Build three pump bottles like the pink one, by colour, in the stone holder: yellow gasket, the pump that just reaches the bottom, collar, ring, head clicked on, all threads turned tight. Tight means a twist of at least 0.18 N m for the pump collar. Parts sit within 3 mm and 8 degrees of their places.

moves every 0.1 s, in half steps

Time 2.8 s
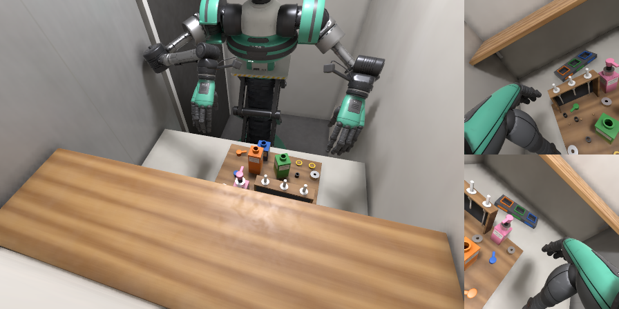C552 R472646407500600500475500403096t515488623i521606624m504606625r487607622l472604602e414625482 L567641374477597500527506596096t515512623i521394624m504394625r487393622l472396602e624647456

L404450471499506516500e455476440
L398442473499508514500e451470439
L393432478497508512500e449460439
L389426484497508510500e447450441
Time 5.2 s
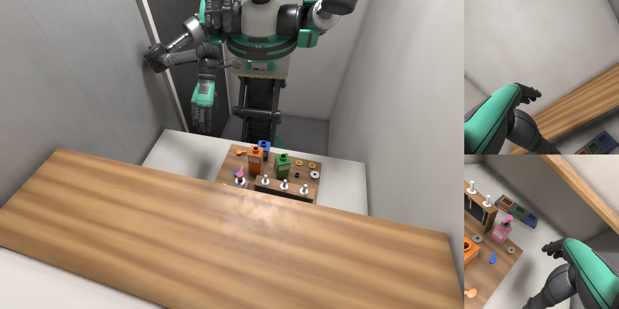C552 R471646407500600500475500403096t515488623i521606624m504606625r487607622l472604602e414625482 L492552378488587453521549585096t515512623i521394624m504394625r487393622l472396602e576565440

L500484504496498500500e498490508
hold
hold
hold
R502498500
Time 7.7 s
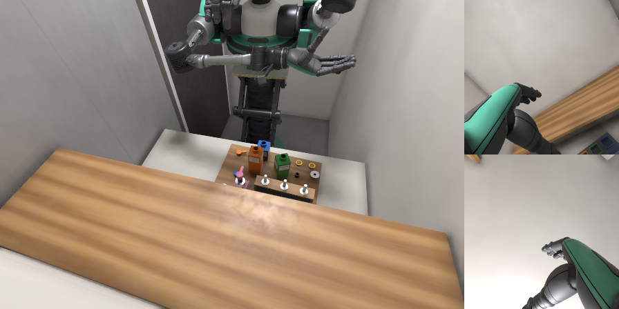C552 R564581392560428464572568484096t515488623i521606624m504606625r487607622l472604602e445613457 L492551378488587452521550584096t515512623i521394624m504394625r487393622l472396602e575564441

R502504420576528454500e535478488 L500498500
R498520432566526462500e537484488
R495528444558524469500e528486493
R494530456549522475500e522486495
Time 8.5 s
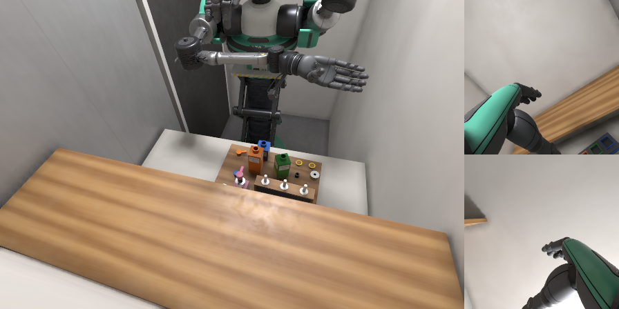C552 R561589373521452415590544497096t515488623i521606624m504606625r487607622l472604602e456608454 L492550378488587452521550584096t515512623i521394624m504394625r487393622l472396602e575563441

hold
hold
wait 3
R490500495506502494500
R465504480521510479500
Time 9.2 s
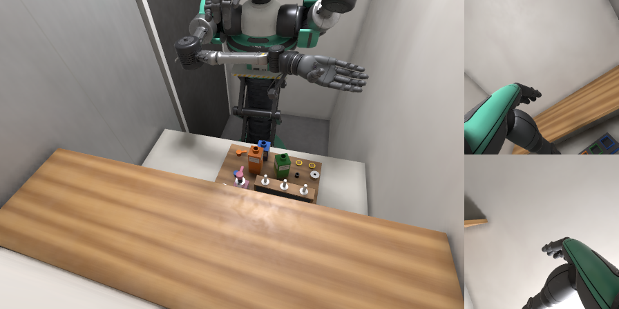C552 R560589372520453414590543498096t515488623i521606624m504606625r487607622l472604602e456608454 L492550378488587452521550584096t515512623i521394624m504394625r487393622l472396602e575563441

R428512458540524458500
R387528442561536437500
R352558436578546420500e469556514
R327592445591556407500
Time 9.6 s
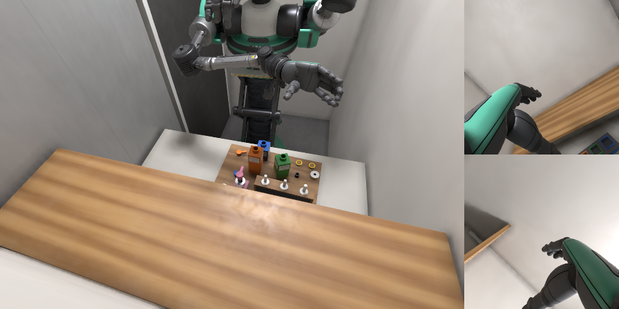C552 R538597361486490401599506485096t515488623i521606624m504606625r487607622l472604602e451616455 L492550378488587452521550584096t515512623i521394624m504394625r487393622l472396602e575563441

R314626468599564399500
R318650500603570396500
R333658531601572400500
R357650558595570411500
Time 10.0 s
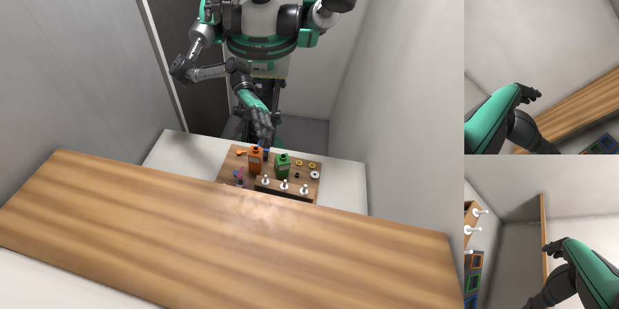C552 R504624359467563430574471439096t515488623i521606624m504606625r487607622l472604602e443632462 L492551378488587452521550584096t515512623i521394624m504394625r487393622l472396602e575563441

R384632574586564425500
R410604579571554442500
R438574567556542459500e484540531
R462544546537526474500e493526518
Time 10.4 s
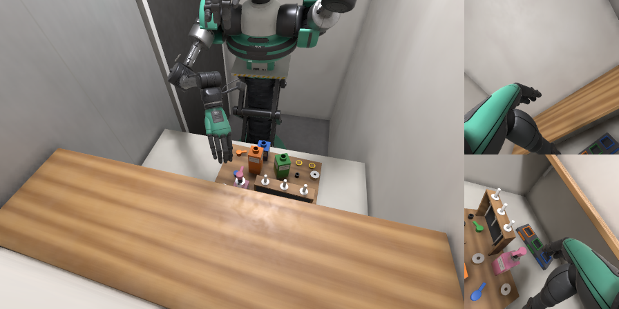C552 R481653378495599491525493403096t515488623i521606624m504606625r487607622l472604602e437642470 L492550378488587452521550584096t515512623i521394624m504394625r487393622l472396602e575563441

R483520523519512487500e498512508
hold
hold
R502498500500500502500
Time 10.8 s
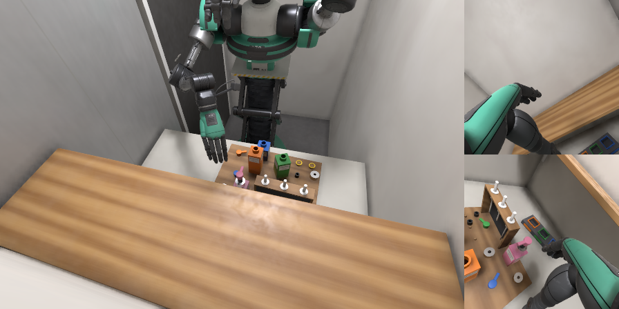C552 R479655381501600500520500402096t515488623i521606624m504606625r487607622l472604602e437644471 L492550378488587452521550584096t515512623i521394624m504394625r487393622l472396602e575563441

hold
B501501500
B505506499
B512516497
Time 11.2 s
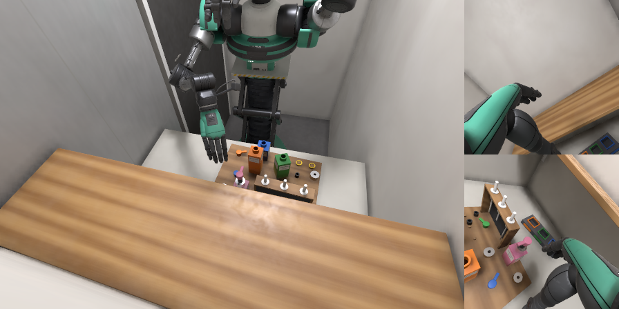C552 R480655381500600500519500402096t515488623i521606624m504606625r487607622l472604602e438644470 L492550378488587452521550584096t515512623i521394624m504394625r487393622l472396602e576563440

B520527495
B526537494
B532543493
B535548493
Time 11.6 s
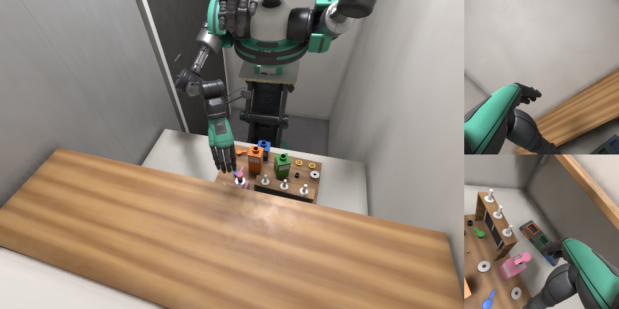C552 R487655371500600500518500402096t515488623i521606624m504606625r487607622l472604602e448644459 L499550368488587452522550584096t515512623i521394624m504394625r487393622l472396602e585563426

B536549492
B535547492
B532542492
B527536494
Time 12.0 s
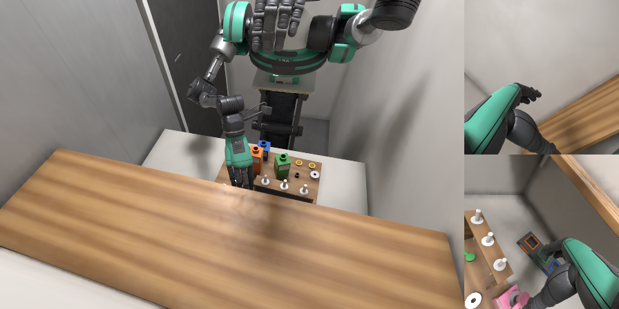C552 R501655350500600500516500401096t515488623i521606624m504606625r487607622l472604602e462644442 L513551346486587452524550583096t515512623i521394624m504394625r487393622l472396602e599563406

B520527496
B512517498
hold
hold
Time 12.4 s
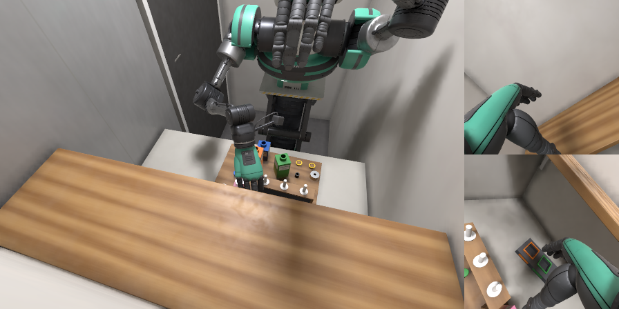C552 R506656342500600501515501401096t515488623i521606624m504606625r487607622l472604602e467644434 L519551338485587453525549583096t515512623i521394624m504394625r487393622l472396602e604563398

hold
hold
hold
hold
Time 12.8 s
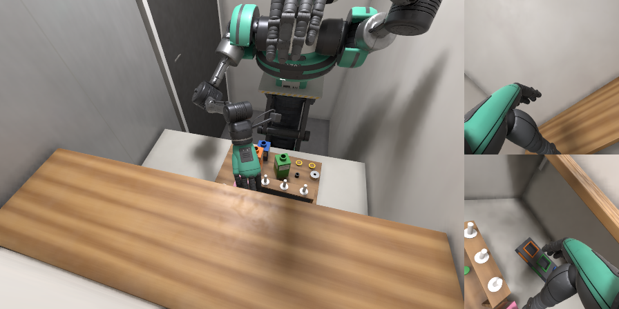C552 R505655343500600500515500401096t515488623i521606624m504606625r487607622l472604602e467644435 L517550340486587452525550583096t515512623i521394624m504394625r487393622l472396602e604563399

hold
hold
hold
hold
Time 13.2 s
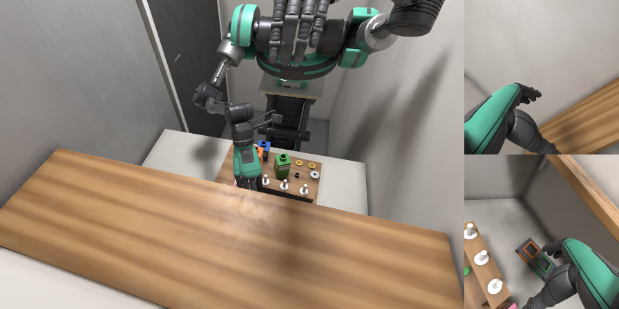C552 R506655343500600500515500401096t515488623i521606624m504606625r487607622l472604602e467644435 L518550340486587452525550583096t515512623i521394624m504394625r487393622l472396602e604563398

hold
hold
Ri501500500r500487501l500497502
Ri502500500m501500500r500460494l502476507
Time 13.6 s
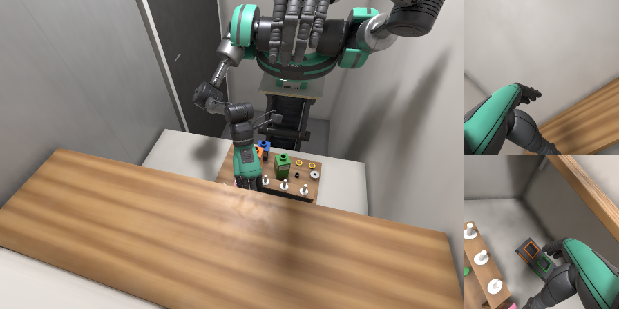C552 R506655343500600500515500401096t515488623i521606624m504606625r488604622l472604603e467644435 L518550339486587452525550583096t515512623i521394624m504394625r487393622l472396602e604563398

Rm502500500r502439468l506444494
Ri502500500m502500500r503449451l507439465
Rr502475452l504461454
Rr501495473l502490464
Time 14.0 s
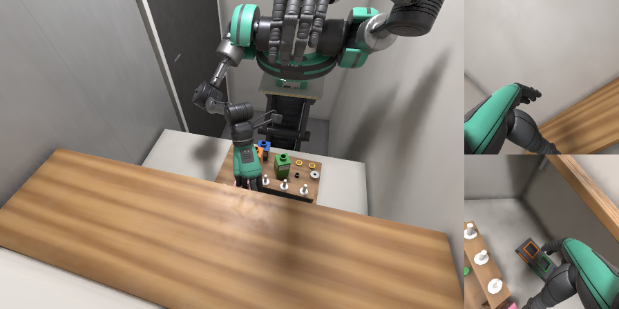C552 R505655343500600500515500401096t515488623i523605624m506606625r490542583l478541585e467644435 L517550340486587452525550583096t515512623i521394624m504394625r487393622l472396602e604563398

Rl500500488
Rt500501500i500499500m500499500l501501494
R496484498t500503501i500497501m500498500
R491464495500502500500t500501500i500499500l501500498
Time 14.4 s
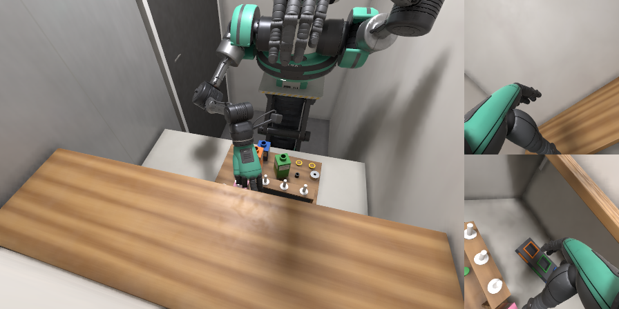C552 R505655343500600500515500401096t515488623i524605624m506606625r490540566l479539561e467643435 L517550340486587452525550583096t515512623i521394624m504394625r487393622l472396602e604563398

R474482483498510500500t500501500l500500499
R455528468496516500500i500501500
R440564460496520498500
R437574458494522499500
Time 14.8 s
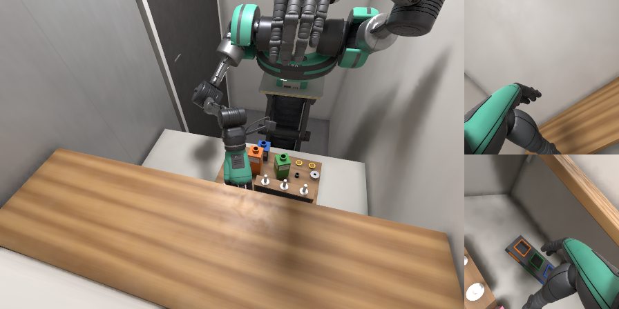C552 R497658337500600498505498400096t515490623i524605625m506605625r490540566l478539559e467643435 L518550340486587452525550583096t515512623i521394624m504394625r487393622l472396602e604563398

R437576458494522501500
R440576460494522501500
R440574460494522501500
R439576458494522501500
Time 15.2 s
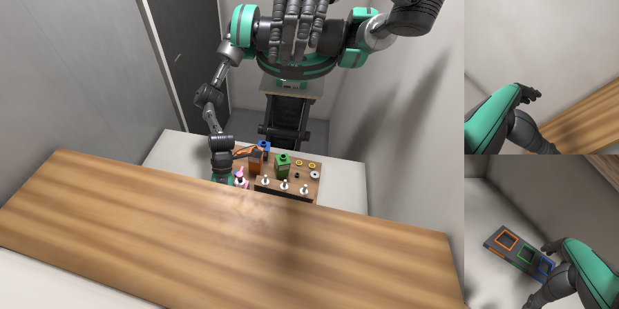C552 R486671330500600495492495400096t515490623i524604625m506605625r490540566l478539559e468646436 L517550340486587452525550583096t515512623i521394624m504394625r487393622l472396602e604563398

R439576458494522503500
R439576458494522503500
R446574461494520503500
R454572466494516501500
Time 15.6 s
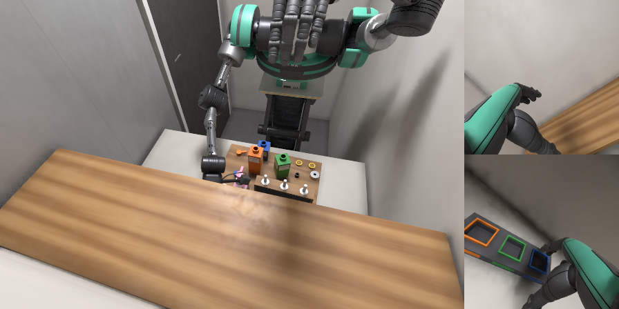C552 R473687321498600493477492403096t515490623i524604625m506605625r490540566l478539559e473645432 L517550340486587452525550583096t515512623i521394624m504394625r487393622l472396602e604563398

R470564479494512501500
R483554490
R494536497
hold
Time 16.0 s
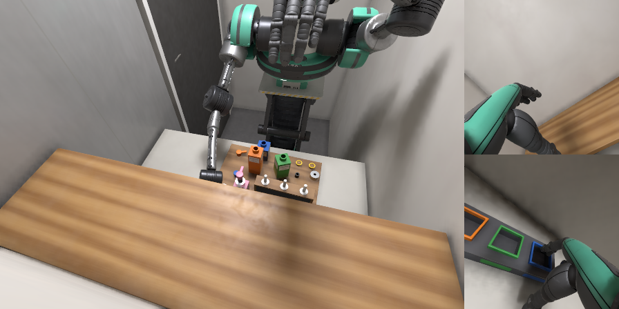C552 R467700317498599490470490405096t515490623i524604625m506605625r490540566l478539559e478645429 L517550340486587452525550583096t515512623i521394624m504394625r487393622l472396602e604563398

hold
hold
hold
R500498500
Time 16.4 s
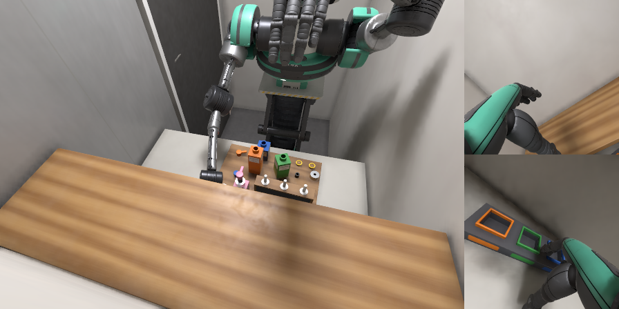C552 R467700317497599490470489405096t515490623i524604625m506605625r490540566l478539559e478645429 L517550340486587452525550583096t515512623i521394624m504394625r487393622l472396602e604563398

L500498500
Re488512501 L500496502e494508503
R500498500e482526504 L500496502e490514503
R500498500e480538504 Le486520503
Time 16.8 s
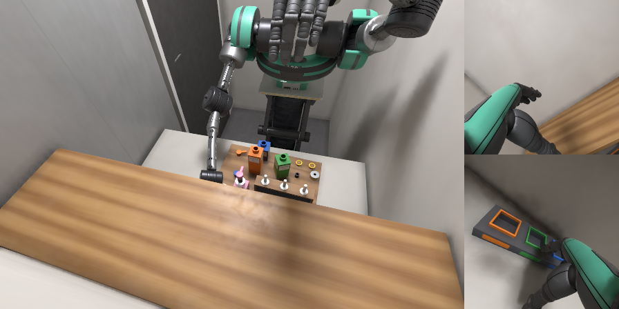C552 R467700317497599490470489405096t515490623i524604625m506605625r490540566l478539559e476647430 L518550340486587452525550583096t515512623i521394624m504394625r487393622l472396602e603565399

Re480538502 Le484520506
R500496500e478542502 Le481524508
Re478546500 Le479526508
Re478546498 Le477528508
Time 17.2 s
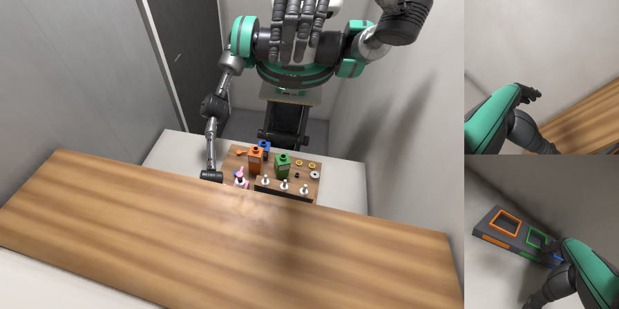C552 R467700317497599490470489405096t515490623i524604625m506605625r490540566l478539559e472656430 L517550340486587453525549583096t515512623i521394624m504394625r487393622l472396602e599570400

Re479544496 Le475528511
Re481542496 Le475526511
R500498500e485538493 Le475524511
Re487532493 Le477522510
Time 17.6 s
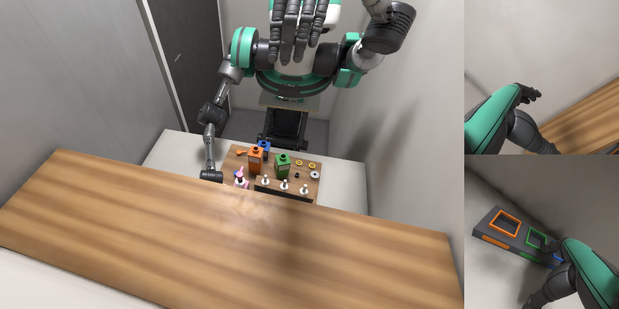C552 R467700317497599490470489405096t515490623i524604625m506605625r490540566l478539559e468665429 L517550340486587453525549583096t515512623i521394624m504394625r487393622l472396602e594575402

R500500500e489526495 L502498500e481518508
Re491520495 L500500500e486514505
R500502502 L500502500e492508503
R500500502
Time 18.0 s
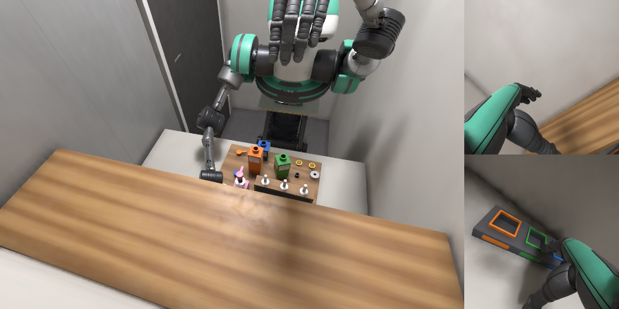C552 R467700317497599490470489405096t515490623i524604625m506605625r490540566l478539559e466669428 L517550340486587453525550583096t515512623i521394624m504394625r487393622l472396602e590578403

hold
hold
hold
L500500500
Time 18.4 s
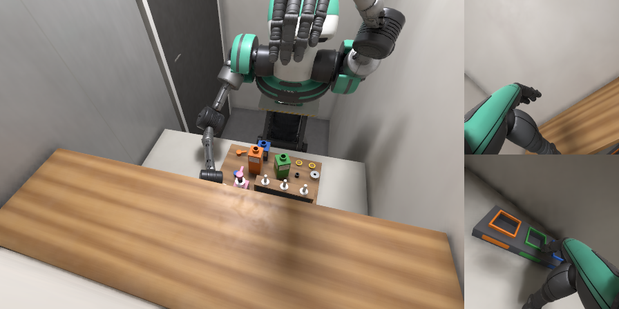C552 R467700317497599490470489405096t515490623i524604625m506605625r490540566l478539559e466669429 L517550340486587452525550583096t515512623i521394624m504394625r487393622l472396602e591578403

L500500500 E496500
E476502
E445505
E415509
